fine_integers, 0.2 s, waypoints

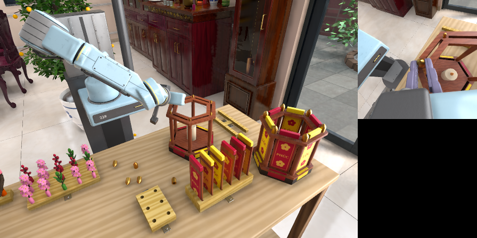R 433 191 202, -54 66 -53, 77 64 0, 15. Camera 1103 -141 615, -72 39 -57, 50 87 -4
43262,19081,20244,-9267,-19651,-5148,1472

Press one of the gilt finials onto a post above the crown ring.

43262,19079,19446,-9272,-19661,-5152,28
